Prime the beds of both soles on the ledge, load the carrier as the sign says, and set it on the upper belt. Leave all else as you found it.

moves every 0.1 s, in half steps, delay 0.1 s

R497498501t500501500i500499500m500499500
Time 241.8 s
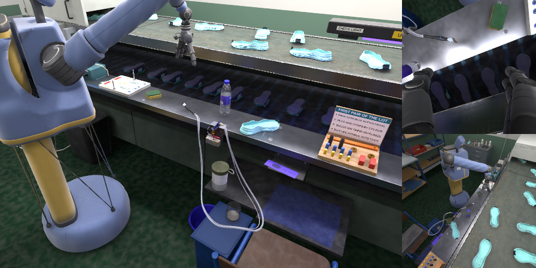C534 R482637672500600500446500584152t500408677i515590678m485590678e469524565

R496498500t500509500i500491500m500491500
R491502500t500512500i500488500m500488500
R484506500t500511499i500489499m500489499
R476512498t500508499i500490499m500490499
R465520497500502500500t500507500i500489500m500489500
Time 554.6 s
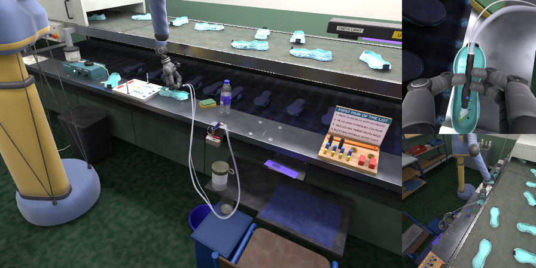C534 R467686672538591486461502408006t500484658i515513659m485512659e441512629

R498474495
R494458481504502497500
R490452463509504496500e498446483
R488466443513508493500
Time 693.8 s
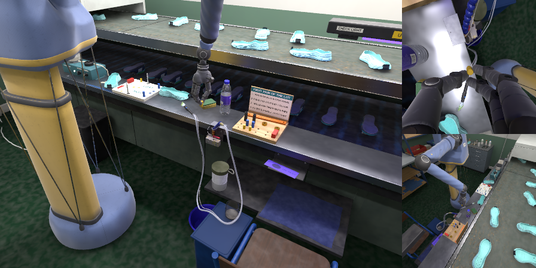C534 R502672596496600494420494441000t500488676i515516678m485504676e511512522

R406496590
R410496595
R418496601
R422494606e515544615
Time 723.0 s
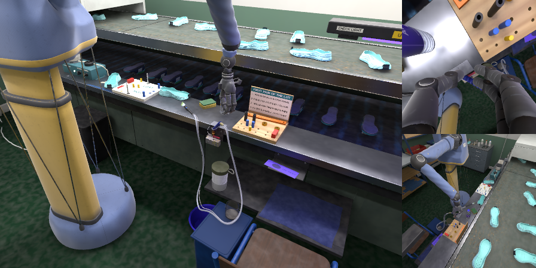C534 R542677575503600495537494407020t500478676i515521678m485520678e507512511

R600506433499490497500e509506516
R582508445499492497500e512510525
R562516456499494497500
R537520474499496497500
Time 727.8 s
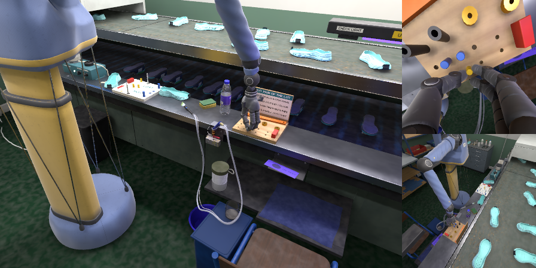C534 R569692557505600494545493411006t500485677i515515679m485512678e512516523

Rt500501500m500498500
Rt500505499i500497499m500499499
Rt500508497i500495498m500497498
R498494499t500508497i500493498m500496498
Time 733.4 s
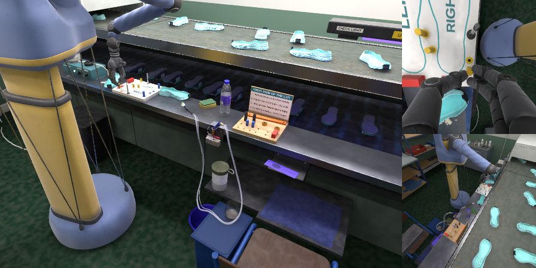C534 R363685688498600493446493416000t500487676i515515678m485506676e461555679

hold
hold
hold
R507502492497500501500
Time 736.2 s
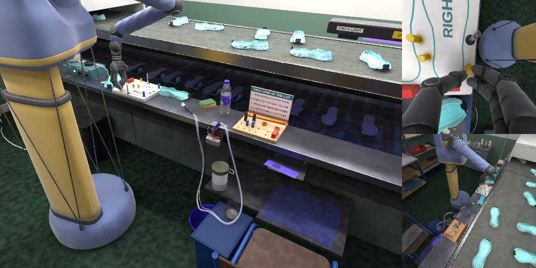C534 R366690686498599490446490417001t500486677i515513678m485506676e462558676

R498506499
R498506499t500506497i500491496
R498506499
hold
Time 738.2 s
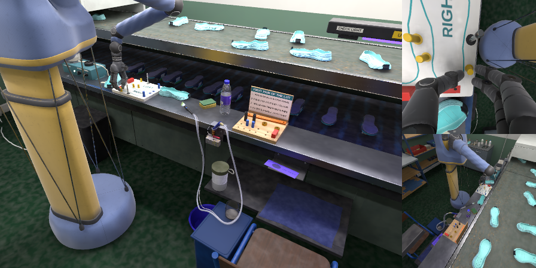C534 R366692686498599490446490417019t500478676i515522678m485518677e462560676

R498492499
R498482499
R498460499
R496432498
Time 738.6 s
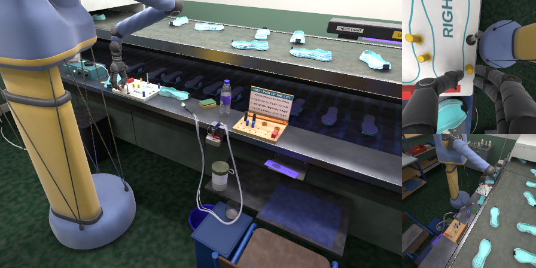C534 R366691686498599490446490417021t500478677i515521678m485520678e462559676

R504410493500504500500
R520398484498512499500e542436489
R546414466498526499500e565442465
R577454446498542499500
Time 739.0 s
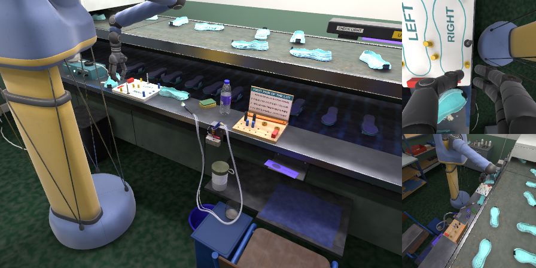C534 R368674685497599490443490419021t500478677i515521678m485520678e467549676

R598490428498554499500
R605502423500558500500e611482378
R602502425500556500500e602474375
R596500432498556499500e598480365
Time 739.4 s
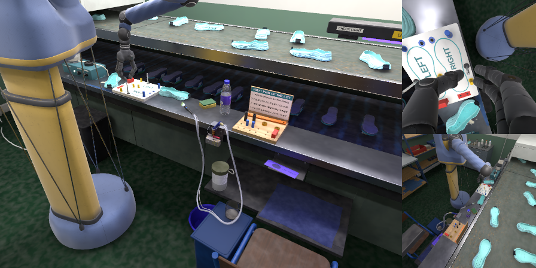C534 R387668671494600492418491444021t500478677i515521678m485521678e488544656

R594500432498554499500e587488356
R594500432498552499500e579484350
R591502433500552500500e571480343
R592502431500552500500e561478337
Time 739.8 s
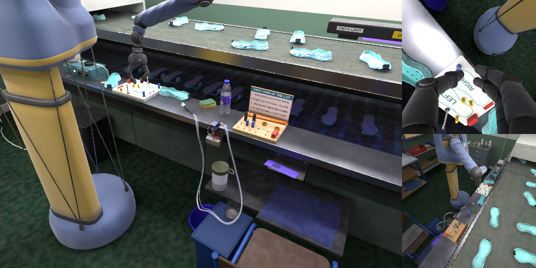C534 R407669657492599494402491480021t500478677i515521678m485521678e506540627

R591502433501550498500e551474339
R593500434501552498500
R593500434500552500500
R594500432500552500500
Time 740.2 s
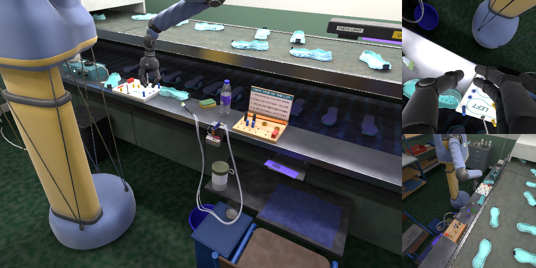C534 R427670643491600498402491518021t500478677i515521678m485521678e517535593

R597500430500554500500
R600500429501556498500
R603502428499558497500
R604502429498558499500
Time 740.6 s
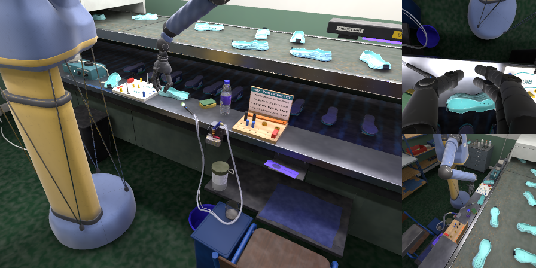C534 R448670628491600502417491555021t500478677i515521678m485521678e519527558

R609502429500558500500
R609502429501560498500
R610502432501560498500e466462391
R610502435501558498500e467468402
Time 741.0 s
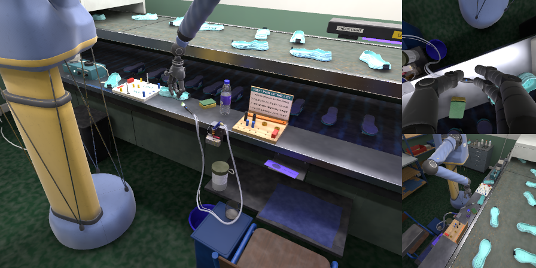C534 R471671612493600506448491585021t500478677i515521678m485521678e514518531

R609502436498558499500e468476417
R610502435498560499500
R611502437499558497500
R614502437499558497500
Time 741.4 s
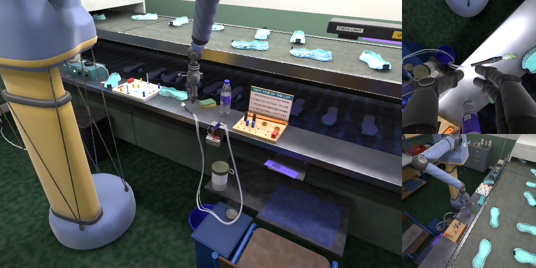C534 R495672599496600508489492599021t500478677i515521678m485521678e507512513

R614502441498558499500e482492463
R615504444500560500500e486502472
R617504447499560497500e490506481
R618504450499558497500
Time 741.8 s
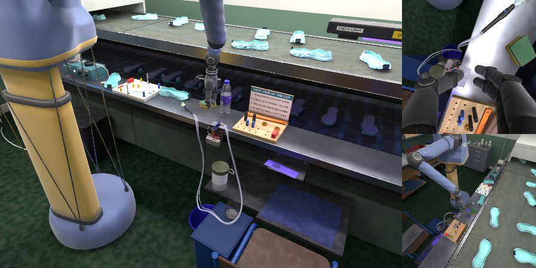C534 R520673585499600508532492594021t500478677i515521678m485521678e503510504

R618504455498558499500
R620504456498560499500
R621504457499560497500e513518523
R619504457499556497500e514520528
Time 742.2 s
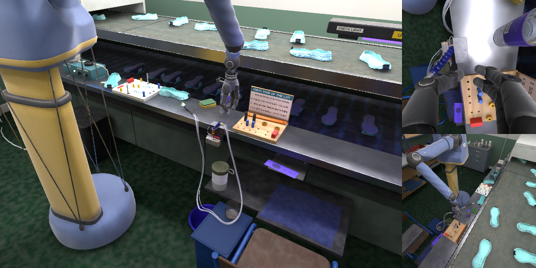C534 R546675575502600507569493572021t500478677i515521678m485521678e503510504

R611502460499552497500e519518536
R595506463498548499500e523516546
R572514473498536499500
R548520483499524497500
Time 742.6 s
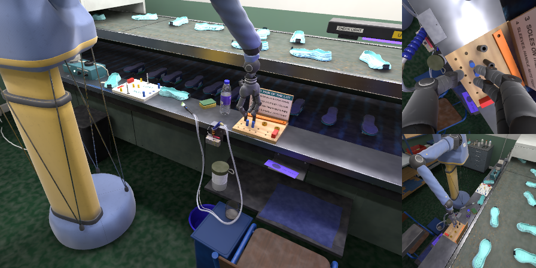C534 R569677566505600505592494540021t500478677i515521678m485521678e505514509

R523520492499512497500
R505516496e518502539
R496508498
hold
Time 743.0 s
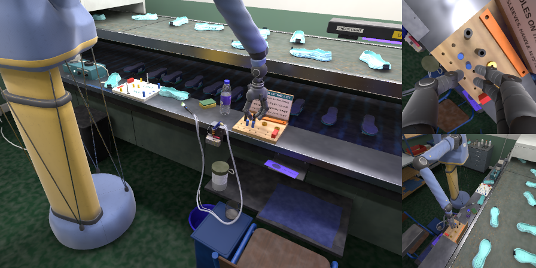C534 R577681563506600504595493529021t500478677i515521678m485521678e508515515

hold
hold
R497506501
R495516502500502500500
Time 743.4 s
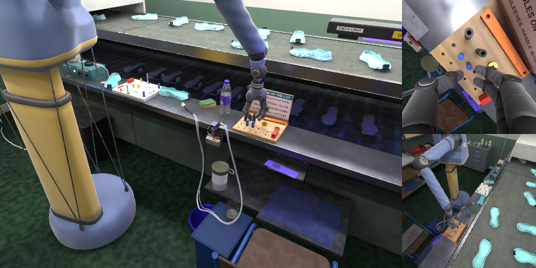C534 R576682563506600504595493529021t500478677i515521678m485521678e509514516

R495526502
R495532502
R496526500
R496514498
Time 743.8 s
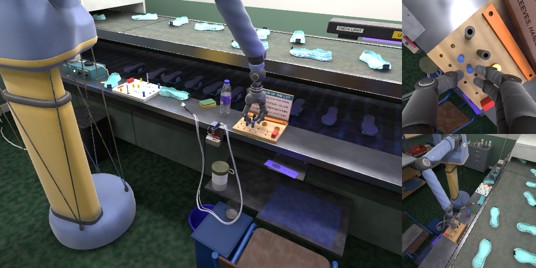C534 R576687564506600504596493529021t500478677i515521678m485521678e511516521

hold
hold
R496496498
hold
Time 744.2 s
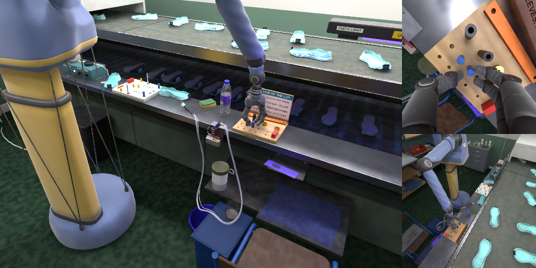C534 R576690564506600504596493529021t500478677i515521678m485521678e511517523

hold
hold
hold
hold
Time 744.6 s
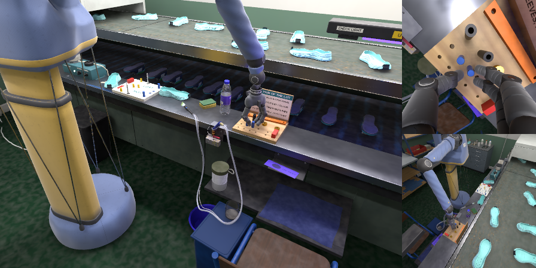C534 R576690564506600504596493529021t500478677i515521678m485521678e511517523

hold
R496494498
hold
hold
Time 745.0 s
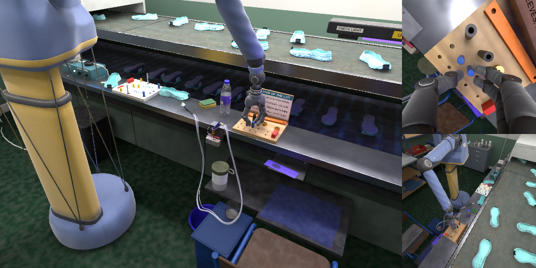C534 R576690564506600504596493529021t500478677i515521678m485521678e511517523

hold
Rt500505500i500496500m500495500
hold
Rt500505500i500496500m500495500
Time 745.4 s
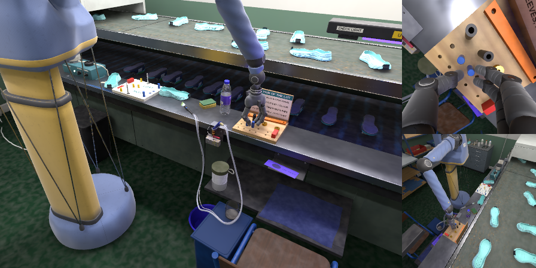C534 R576690564506600504596493529019t500479677i515521678m485520678e511517523

Rt500505500i500496500m500495500
Rt500505500i500496500m500495500
Rt500502500i500501500m500495500
Rt500499500m500495500
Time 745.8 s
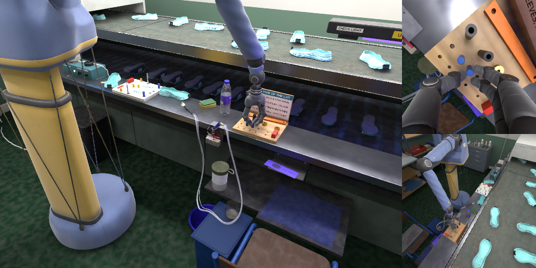C534 R576690564506600504596493529008t500485677i515517678m485513678e511517523

R498496499m500495500
Rt500503499i500497499m500499499
Rt500507498i500495499m500499499
Rt500509497i500493498m500497498
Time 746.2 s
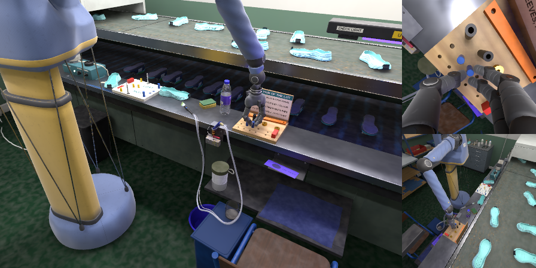C534 R576690564506600504596493529006t500484677i515518678m485508678e511517523

Ri500493498
R496488498i500491497
R498476499
R498452499
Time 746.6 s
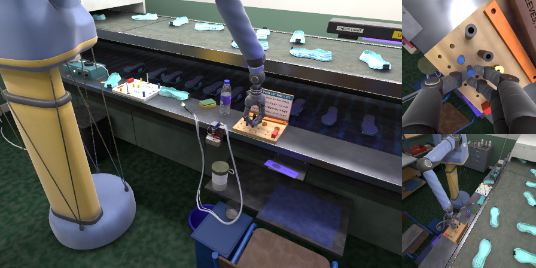C534 R576689564506600504596493529002t500488676i515518678m485506676e511517522

R496424500
R474410502500496500500e477468446
R438416505500490500500
R403440511500482500500
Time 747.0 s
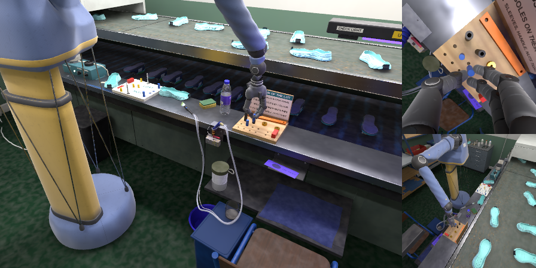C534 R574676564506600504595493530002t500488676i515518678m485506676e507512511

R379468518500478500500
R368488526500476500500e482484470
R368494538499476502500e491496484
R373498550501476503500e500500500
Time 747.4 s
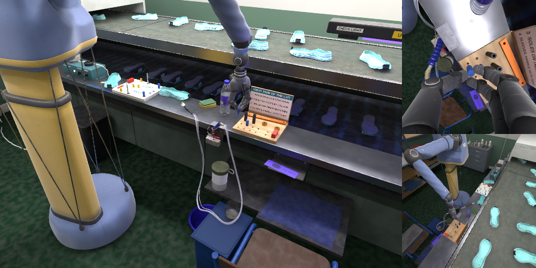C534 R551668568507600505590492543002t500488676i515518678m485506676e500505500

R378498561501476503500e508504514
R381500565501476503500e514510524
R382498570502476501500e518514530
R384498571500476500500e525516543
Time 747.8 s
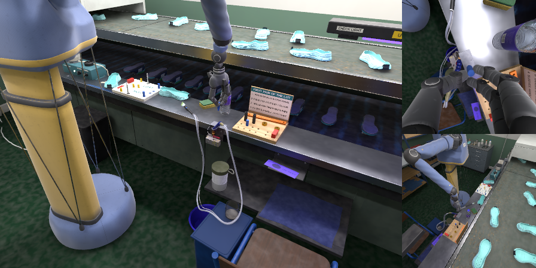C534 R526668580505600506581492558002t500488676i515518678m485506676e501505500

R385498574499474502500e526520548
R389498579501474503500e531524560
R393500583501476503500e533530570
R400498589499476502500e535538583
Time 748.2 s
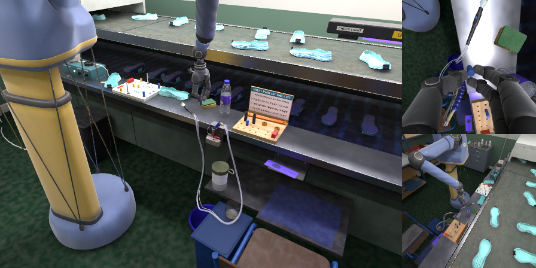C534 R502668596504600507569492572002t500488676i515518678m485506676e506509510

R406498594500476500500
R412498600500476500500
R416498605500476500500
R420498609501476503500
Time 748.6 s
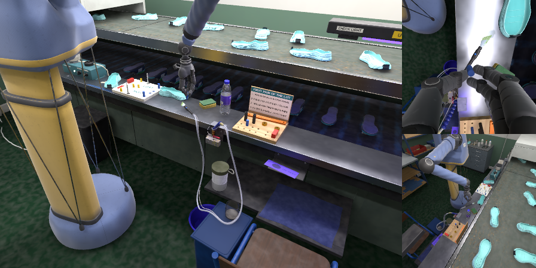C534 R482669617503600507555492583002t500488676i515518678m485506676e514517530

R422498610501476503500
R420498607500476500500
R412498600500476500500e508536636
R404500593500476500500
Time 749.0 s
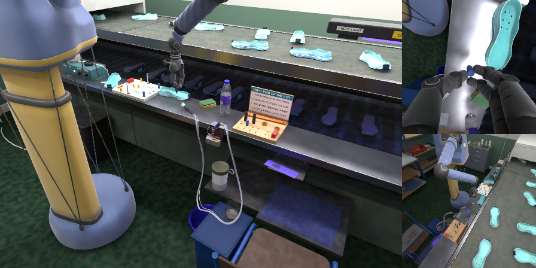C534 R466669640501600507539493592002t500488676i515518678m485506676e519527558

R399500586501476498500
R392502578501476498500e485534637
R388502576502476501500
R395506573500476500500
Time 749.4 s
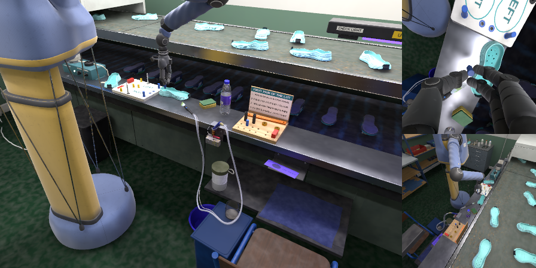C534 R446670659500600508522492597002t500488676i515518678m485506676e517535589

R403514566500478500500
R425530550500484500500e467534591
R455546528502492501500e475532550
R481548510502496501500
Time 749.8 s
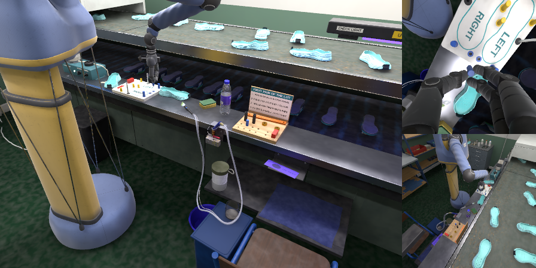C534 R426674674499600507507493599002t500488676i515518678m485506676e510542616

R494536499
R498518499
hold
hold
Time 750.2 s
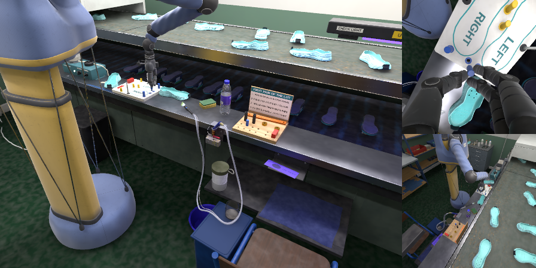C534 R424682675498600508505492600002t500488676i515518678m485506676e508547619

R498498499
hold
hold
hold
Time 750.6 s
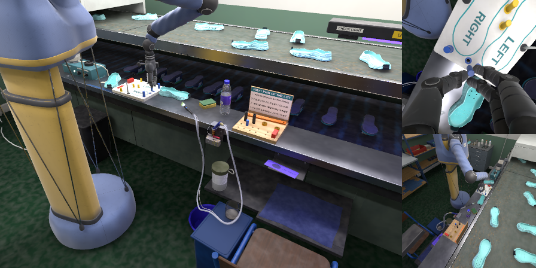C534 R424682675498600508505492600002t500488676i515518678m485506676e508547619

Rt500505498i500490496
hold
hold
hold
